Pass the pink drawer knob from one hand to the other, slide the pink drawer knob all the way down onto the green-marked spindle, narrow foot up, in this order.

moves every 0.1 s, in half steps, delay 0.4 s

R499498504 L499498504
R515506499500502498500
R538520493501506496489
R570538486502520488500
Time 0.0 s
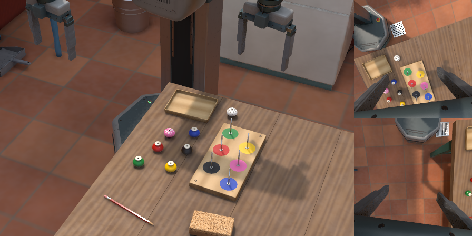C541 R416752614500600500582500443128e386697694 L567747595500600500582500443128e489693624

R599552477506536479488
R616560473508552469500
R624566470510562463487
R626566471510568459500
R627566469511570457488 L499496504
R627562469513570458500e511564474
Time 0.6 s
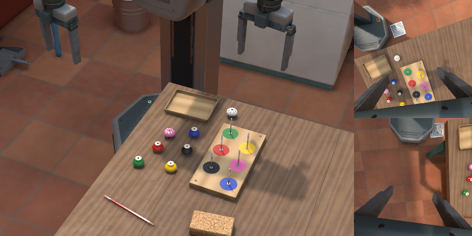C541 R426758612507600502575496434105e391703688 L567747595500600500582500443128e489693624

R629562467513570458487
R626562464511570457500
R624564464511572457489
R622566464511572457500
R618566461511572457500
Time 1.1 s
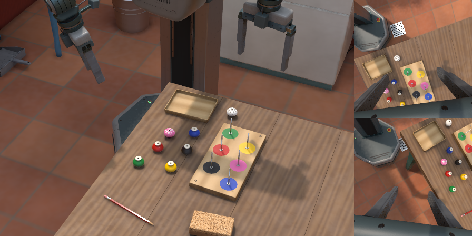C541 R448770606530595501541488409080e393712683 L567747595500600500582500443128e489693624

R616572460510566459500
R614576460508560463500
R601574466506546471500e531560478
R581566472502530482500e540546475
R557548481
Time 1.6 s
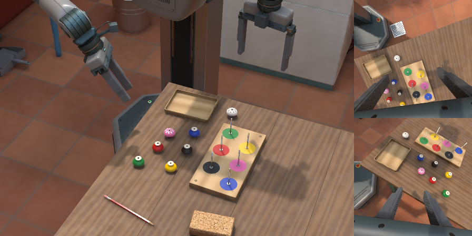C541 R474784597554583486486493401056e394727680 L567747595500600500582500443128e489693624

R531528490499506496500
hold
hold
hold
hold
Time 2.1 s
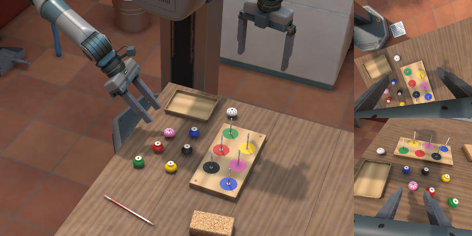C541 R491797591561575475462500408056e400735676 L567747595500600500582500443128e489693624

hold
hold
hold
R499496506
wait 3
R504500503
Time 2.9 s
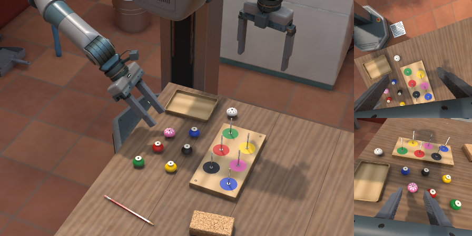C541 R492798590562574474462500408056e400736676 L567747595500600500582500443128e489693624

R515514497
R531534490
R546552485
R553560482
R548554485
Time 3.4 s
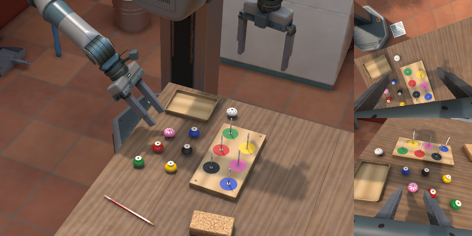C541 R492799591562574474461500408056e400736676 L567747595500600500582500443128e489693624

R537542487
R522528492
R513516497
hold
hold
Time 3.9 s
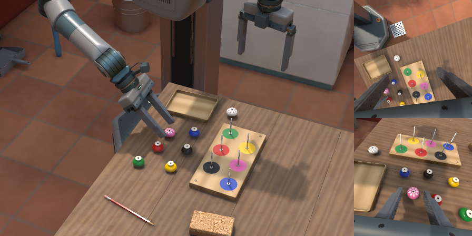C541 R500808587562574475462501408056e408742672 L567747595500600500582500443128e489693624

hold
R502498502500500500463
hold
hold
R499496504
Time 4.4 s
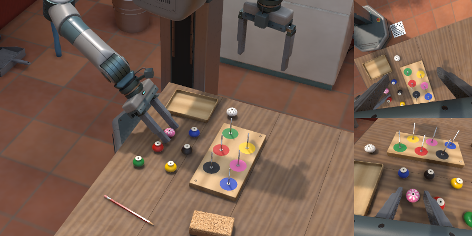C541 R503811586562574474462500408056e411745671 L567747595500600500582500443128e489693624

hold
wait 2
R499476504 L491506504497502504500
R501452504 L483516505494504509500
R501430504 L475522503488508518500
R505422505503502496500 L471524502482510527500
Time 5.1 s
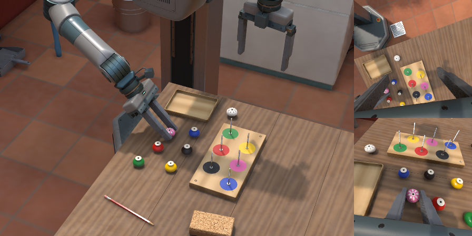C541 R503811586562574475462500408034e411745671 L567747595500600500582500443128e489693624

R511422506513508486500 L469522502479512534500
R521430508528514473500 L467524501476514538495
R526440511541522459500 L467522501476516540500
R532446513549526451500 L465522499476516540490e557452501
R534452513552528447500 L467520499475516542500e568440506
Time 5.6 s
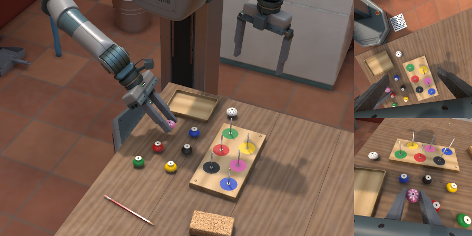C541 R503802587562574475461501408034e411740671 L563751595490599494579504439128e489691625

R536454513554528446500 L467518501473516541490e581428513
R536456512554528446500 L467516503473516541500e588436510
R538456512556528446500 L467516503473516541490e591448502
R537458510556530446500 L466516505476516540500e602454502
R537460510556530446500 L467516503476516540490e613452505
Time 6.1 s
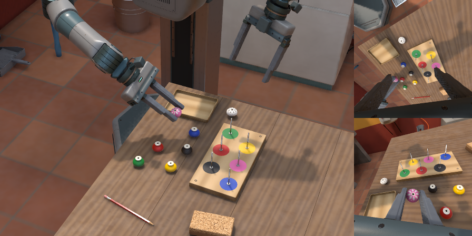C541 R508791588577561483453537420034e411743672 L557756594463591482570514430102e499682626

R537460510554530446500 L468516506476516540500e618462500
R539460510554528446500 L468514506473516541490e620480492
R539460508554528446500 L470514506473516541500e628488492
R538464506554528446500 L470514506473516541490e640492496
R536464505554530446500 L470512506475516542500e640504494
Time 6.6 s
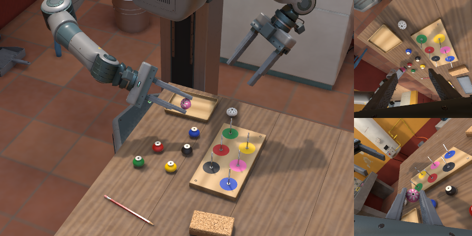C541 R516783590592536485461578451034e410755673 L551759594438574473557519420083e518670627

R534464505554530446500 L472512509476516540493e631520486
R534466505554530446500 L474512509476516536500e614534480
R534468505552528447500 L474514507479514532500e611534486
R536470505544522456500 L476516507485510525500e597530493
R535470507533518466500 L478516508488506518500e580524498
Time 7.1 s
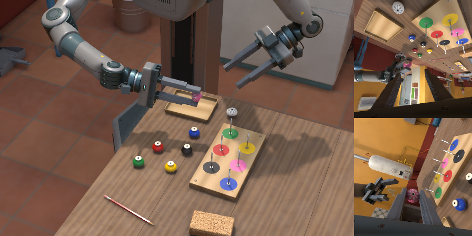C541 R523777590596509474488599489034e408768676 L545763595417548470543519411055e543666627

R529478508520510480500 L484510507494504511500e551516500
R517486508 Le525512499
hold
hold
hold
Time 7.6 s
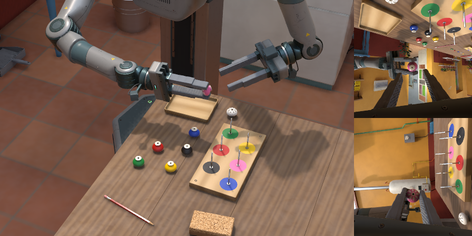C541 R531771591590490458519596520034e410780680 L540766596408527473532515406056e566672625

R499496504500500500500
hold
hold
R500498502 L499498504
L499498506
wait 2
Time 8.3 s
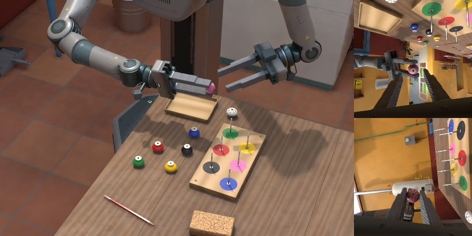C541 R532770591590490457521595521034e411781680 L540767596407527473531515406056e567672625

hold
L499496504
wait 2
L482504496
L466512489
L450516484498500502500
L446518483
L451514488
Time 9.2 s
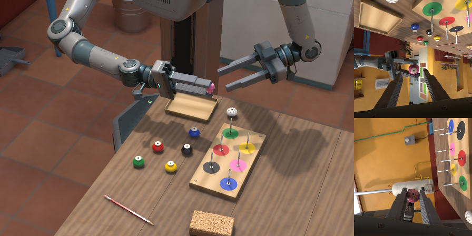C541 R532770591590490457521595521034e411781680 L540767596407527473531515406056e567672625

L459510492
L471506494
L482502498
L490500500
hold
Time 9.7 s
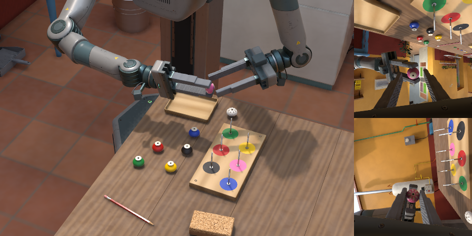C541 R532770591590490457521595521034e411781680 L531770593407525473531514406056e563674623

hold
L499498504500500500463
hold
hold
hold
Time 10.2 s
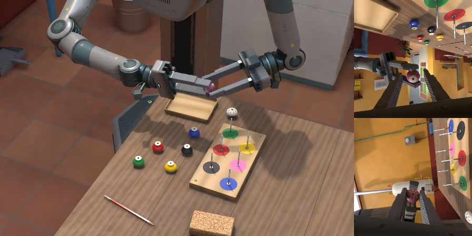C541 R532770591590490457521595521034e411781680 L528771592407526473531514406056e562674622

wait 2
R500498502500502500523
hold
R499498504
L500496502
hold
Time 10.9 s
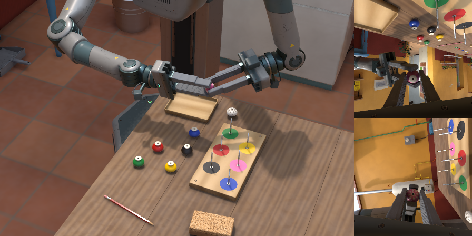C541 R532770591590490457521595521036e411781680 L528771592407526473531514406034e562674622

hold
R488498510 L507498504501500494500
R472500517 L522500504504500482500
R449502528 L534504503509500467500
R427504538 L539510500512502449500
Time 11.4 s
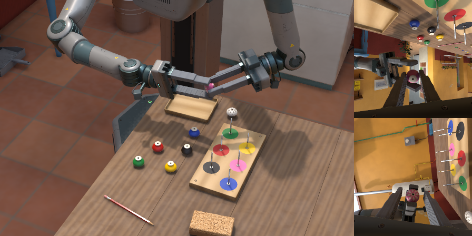C541 R532770591589490457521595521057e410781680 L528771592407526473531514406034e561674622

R411506545 L540518496515502438500
R404508548 L539524490518504430500
R411508545 L538526483519504426500
R427506538 L539528481520504424500e325508515
R449504528 L537530481518504424500e325524515
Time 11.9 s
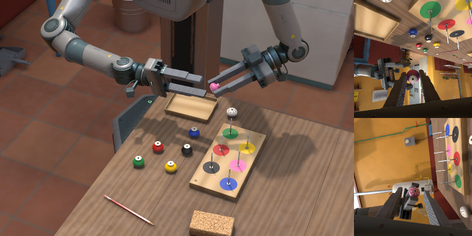C541 R524771595589490456521595521057e404781683 L533772592413543475533513407034e554670624

R470502516 L536532483518504424500e327542516
L536534485518502424500e328562514
R495498505 L535534489518502424500e330580514
L531534490517502426500e340592514
L527534495516504432500
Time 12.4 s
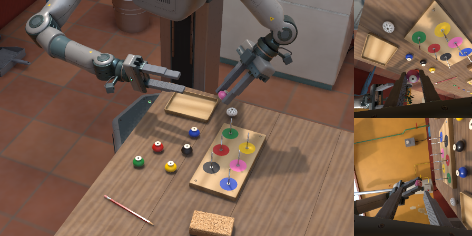C541 R509773602589490456521595521057e390783692 L540778589443581485536508407034e523668627

L521536496513504446500
L515538499510502463500
L510534500
L506524501
hold
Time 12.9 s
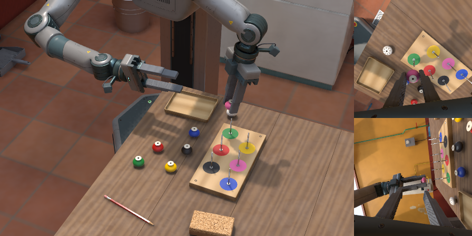C541 R508773602589490457521595521057e389783693 L546785586488599497536502407034e492681631

hold
hold
hold
L498498502
L498502502
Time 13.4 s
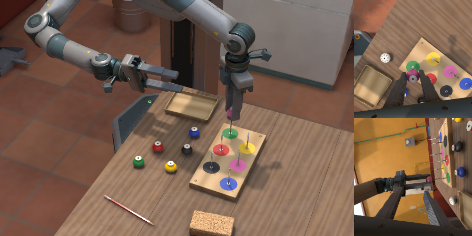C541 R508773602590490457521595521057e389783693 L548790586500600500536500407034e483691630

L498506502
L497510504
L497510504
L499510504
L500510502
L500510502
L500510502
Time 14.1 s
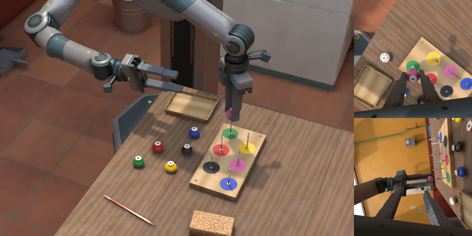C541 R508773602589490457521595521057e389783693 L548792586500600500536500407034e483692630

L500510502
L500510502
hold
hold
hold
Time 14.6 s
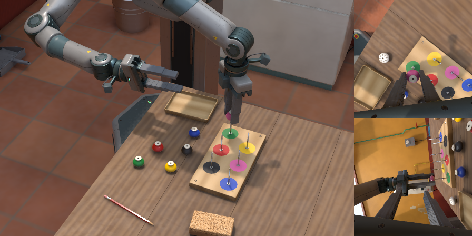C541 R508773602589490457521595521057e389783693 L547794586500600500536500407034e483693629

hold
L500514502
L500532502
L500550502
L500556502e502532480
L500550502e504528482
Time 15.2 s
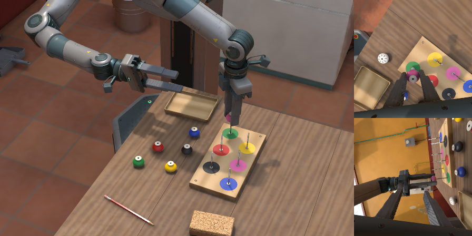C541 R508773602589490457521595521057e389783693 L548796586500600500536500407034e483694628

L500544502e503524484
L500532502
L500524502
hold
L500506502
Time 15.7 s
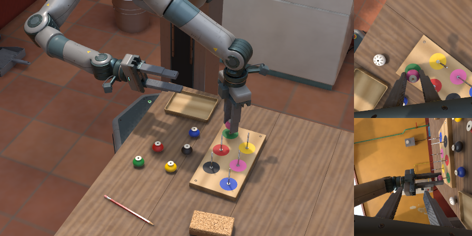C541 R508773602589490457521595521057e389783693 L548805586500600500536501407034e483699625

hold
hold
L500498502
hold
hold
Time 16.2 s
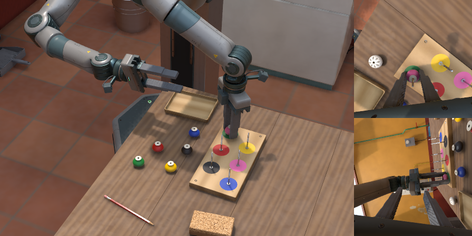C541 R508773603589490457521595521057e389783693 L548809586500600500536500407034e483701624

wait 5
L500498502500500500523
hold
hold
hold
L499498504
hold
hold
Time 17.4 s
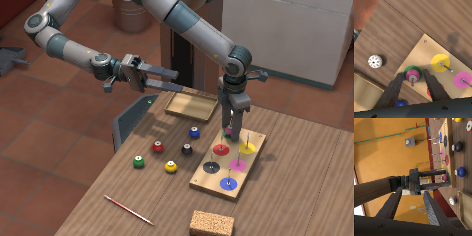C541 R508773602589490457521595521057e389783693 L548809586500600500536500407057e483701624

L500482502
L500460502
L500430502
L500404502
L499386504
L500378502e498440538
L500386502e499444536
L502404502e502456529
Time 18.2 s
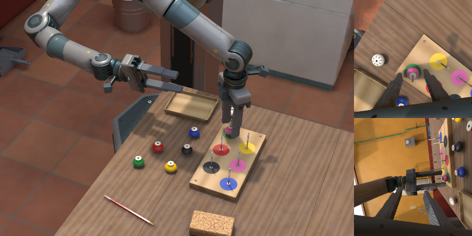C541 R508773602590490457521595521057e389783693 L547801586500600500536500407057e483697627

L501434504e500472520
L499462504
hold
hold
hold
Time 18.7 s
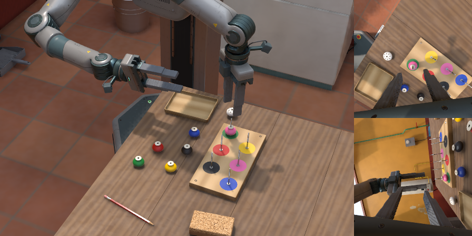C541 R508773603589490457521595521057e389783693 L547782586500600500536500407057e483688633

hold
hold
hold
hold
hold
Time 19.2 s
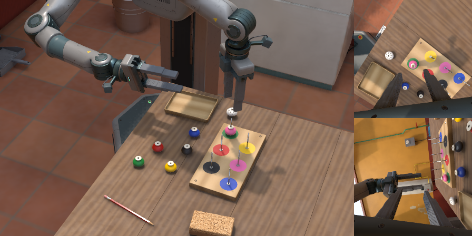C541 R508773602589490457521595521057e389783693 L547779586500600500536500407057e483685634

hold
hold
hold
hold
hold
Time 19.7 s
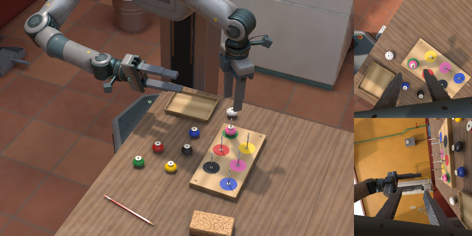C541 R508773602589490457521595521057e389783693 L547779586500600500536500407057e483685634

done
